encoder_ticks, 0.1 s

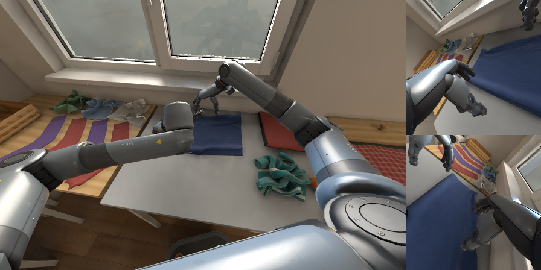R joints 54 49 -37 88 87 -74 -28, 647 -146 890, -2 0 -100, 39 92 -1, 80, tips 16 -1 124, 28 95 125, 6 95 125, -17 95 121. L joints 63 39 -69 122 41 -115 119, 505 36 875, 0 0 -100, -82 -57 0, 80, tips 17 2 123, 28 -95 125, 6 -95 124, -17 -95 121. Torso joints 552. Base. Head -12 48. Camera 127 -16 1305, 65 -14 -74, -21 -98 0
2664,2603,1626,3044,3043,1207,1726,80,16,-1,124,28,95,125,6,95,125,-17,95,121,2770,2488,1266,3435,2513,737,3400,80,17,2,123,28,-95,125,6,-95,124,-17,-95,121,552,0,0,2048,1911,2595

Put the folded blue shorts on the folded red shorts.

2678,2578,1614,2998,3035,1216,1704,80,16,-1,124,28,94,125,6,95,125,-16,95,121,2881,2442,1190,3373,2634,738,3557,80,17,2,123,28,-96,124,6,-95,124,-16,-95,121,552,0,0,2048,1911,2595
